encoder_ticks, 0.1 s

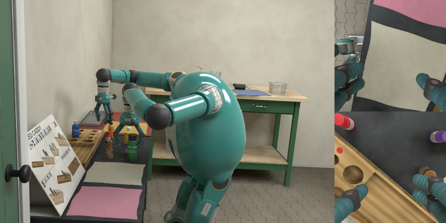R joints 78 67 -53 109 91 -98 -65, 447 -227 972, -1 1 -100, -55 83 2, 59, tips 0 -39 146, 12 38 147, -12 38 147. L joints 79 62 -54 129 -90 98 83, 355 157 960, 1 0 -100, 100 -1 1, 69, tips 0 44 145, 12 -42 146, -12 -42 146. Torso joints 467. Base. Camera 548 1706 1461, -22 -95 -22, -98 21 5
2936,2809,1448,3288,3086,938,1310,59,0,-39,146,12,38,147,-12,38,147,2943,2749,1429,3512,1028,3162,2989,69,0,44,145,12,-42,146,-12,-42,146,467,0,0,2048

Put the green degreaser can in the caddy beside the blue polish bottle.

2945,2779,1446,3373,3092,931,1406,60,0,-39,146,12,38,147,-12,38,147,2942,2749,1429,3512,1028,3161,2988,70,0,44,146,12,-43,146,-12,-43,146,467,0,0,2048
